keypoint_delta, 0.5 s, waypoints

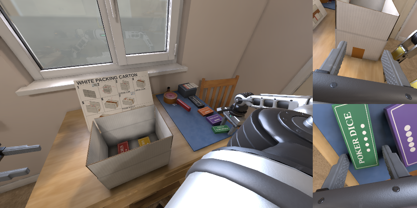R 412 490 395, 1 100 0, -14 0 99, 57. L -371 315 140, 90 26 35, 36 0 -93, 60. Base. Head -42 38. Camera 514, 0 62 79, 100 0 0

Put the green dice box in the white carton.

R500498500496501528504500472 L500500500 B500500500
